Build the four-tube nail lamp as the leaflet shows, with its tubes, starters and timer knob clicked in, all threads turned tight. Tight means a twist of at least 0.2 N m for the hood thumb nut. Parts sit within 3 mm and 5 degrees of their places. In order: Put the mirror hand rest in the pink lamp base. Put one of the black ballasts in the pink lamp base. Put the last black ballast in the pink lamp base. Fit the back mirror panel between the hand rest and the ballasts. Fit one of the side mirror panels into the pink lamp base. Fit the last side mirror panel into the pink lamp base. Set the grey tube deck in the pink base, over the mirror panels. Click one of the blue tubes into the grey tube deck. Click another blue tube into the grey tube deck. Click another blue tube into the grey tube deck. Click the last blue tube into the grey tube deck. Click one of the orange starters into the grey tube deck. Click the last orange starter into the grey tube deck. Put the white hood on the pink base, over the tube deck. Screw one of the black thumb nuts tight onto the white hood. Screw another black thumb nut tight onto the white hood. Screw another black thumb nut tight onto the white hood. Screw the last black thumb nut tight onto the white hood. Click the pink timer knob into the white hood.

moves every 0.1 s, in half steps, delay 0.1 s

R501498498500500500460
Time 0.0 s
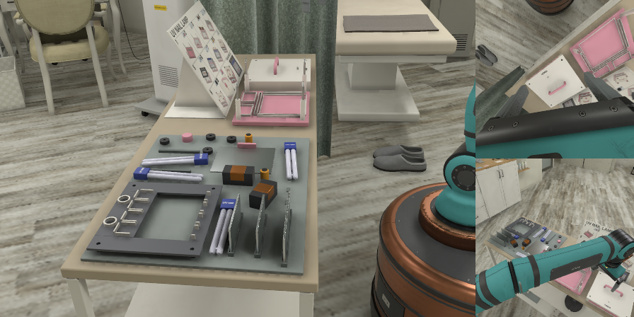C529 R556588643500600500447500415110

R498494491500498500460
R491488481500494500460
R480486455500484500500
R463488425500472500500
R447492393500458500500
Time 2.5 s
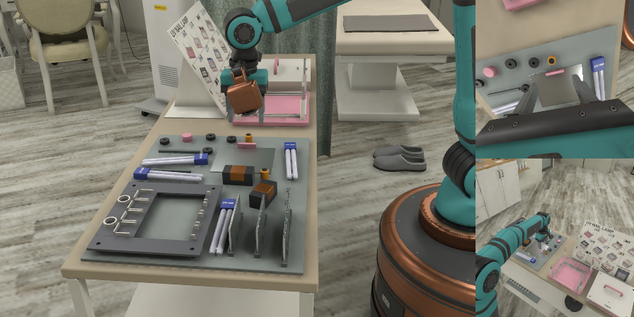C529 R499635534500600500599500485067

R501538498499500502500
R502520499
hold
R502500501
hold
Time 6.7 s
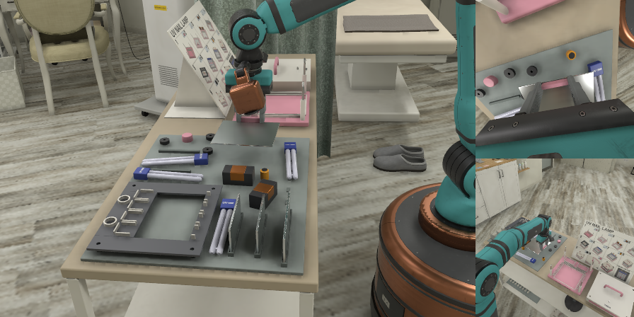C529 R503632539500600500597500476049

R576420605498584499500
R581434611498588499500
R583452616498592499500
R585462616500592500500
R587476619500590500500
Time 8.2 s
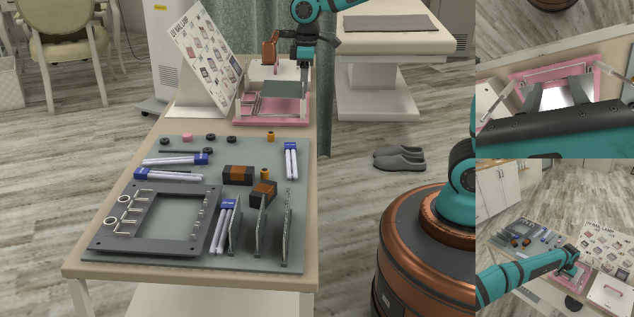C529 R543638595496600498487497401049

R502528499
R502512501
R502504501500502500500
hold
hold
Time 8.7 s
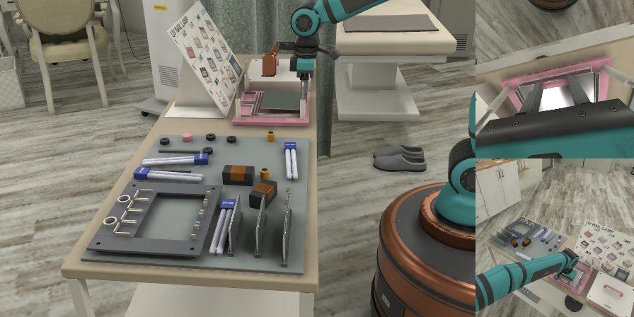C529 R543645595496600498487497401049

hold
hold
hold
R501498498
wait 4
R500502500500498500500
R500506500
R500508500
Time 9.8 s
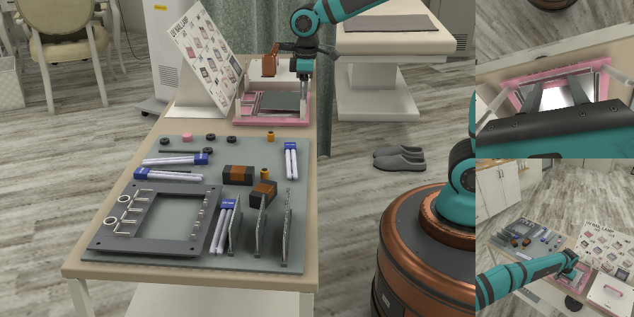C529 R543645595496600498487498401049

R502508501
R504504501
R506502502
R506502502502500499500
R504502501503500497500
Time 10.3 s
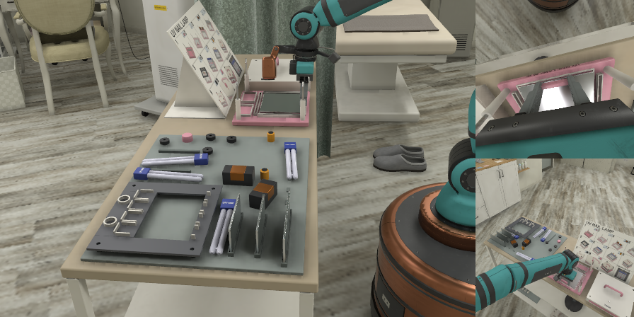C529 R543647595497600498487498401049

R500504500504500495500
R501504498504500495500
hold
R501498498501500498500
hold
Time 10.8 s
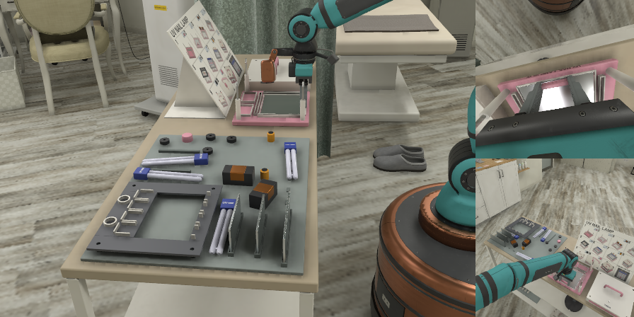C529 R543648595500600500487500401049

hold
hold
R502498501500500500510
hold
hold
hold
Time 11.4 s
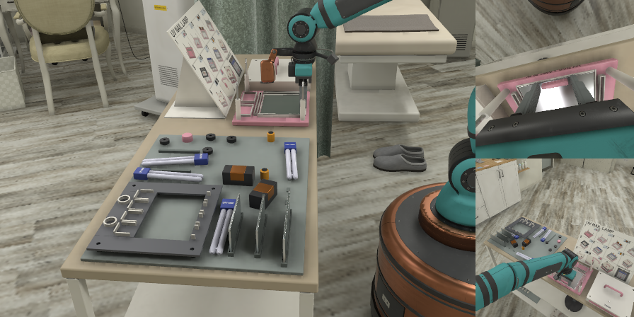C529 R543648595500600500487500401059

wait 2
R502484499
R502466499
R500432494
R494404484
R484380462
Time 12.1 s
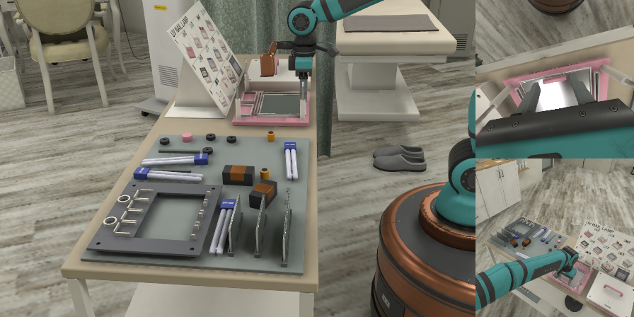C529 R543641595500600500487500401059

R472372438
R459382411500502500500
R449404389
R440438370
R434464360498502499500
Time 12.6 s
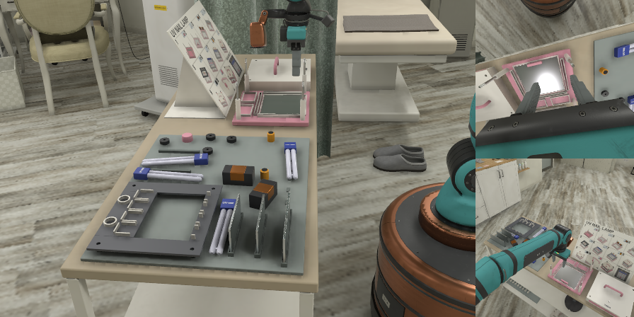C529 R534616578500600501486501401059

R432484353
R432494353498504499500
R430500351
R430500351
R430502351498502501500
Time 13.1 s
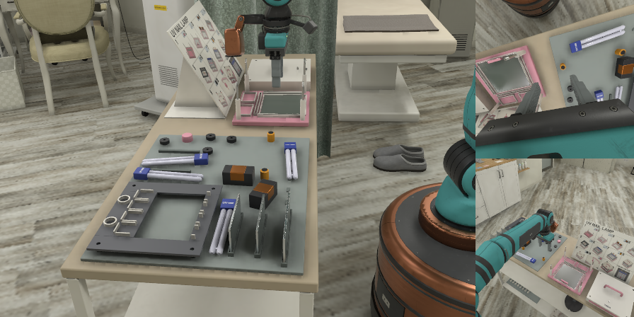C529 R519613545501600501484501401059

R432504352
R432514353498502501500
R433526356498502501500
R437546365
R442562377498502501500
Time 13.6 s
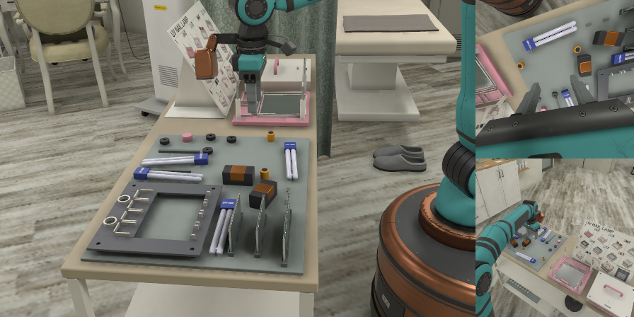C529 R503616513500600501483501402059

R453574401
R466578424
R480576453
R489568472
R496548491
